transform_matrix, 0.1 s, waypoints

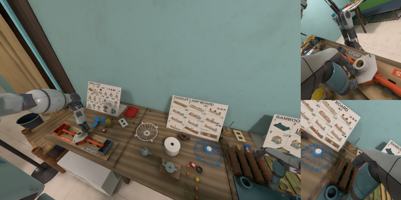R 495 -430 989, -8 -1 -100, 100 0 -8, 119, tips 21 -14 152, 30 130 154, 6 130 154. L 436 698 881, 2 0 -100, 45 89 1, 8, tips 30 -45 152, 34 -80 155, 8 -67 151. Base. Camera 126 29 1553, 75 27 -60, 34 -94 0
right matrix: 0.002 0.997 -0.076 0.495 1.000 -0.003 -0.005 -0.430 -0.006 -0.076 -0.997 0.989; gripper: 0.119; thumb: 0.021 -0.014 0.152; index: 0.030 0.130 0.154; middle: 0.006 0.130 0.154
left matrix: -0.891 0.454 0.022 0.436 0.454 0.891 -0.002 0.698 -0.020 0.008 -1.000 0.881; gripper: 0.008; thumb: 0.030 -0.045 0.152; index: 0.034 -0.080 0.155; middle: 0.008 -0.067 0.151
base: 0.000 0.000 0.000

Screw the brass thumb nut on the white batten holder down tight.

right matrix: 0.003 0.998 -0.068 0.494 1.000 -0.003 -0.004 -0.430 -0.004 -0.068 -0.998 0.990; middle: 0.006 0.130 0.155
left matrix: -0.850 0.526 0.009 0.430 0.526 0.850 0.008 0.699 -0.004 0.012 -1.000 0.878; gripper: 0.001; thumb: 0.019 -0.066 0.143; index: 0.031 -0.061 0.148; middle: 0.008 -0.066 0.150
base: 0.000 0.000 0.001
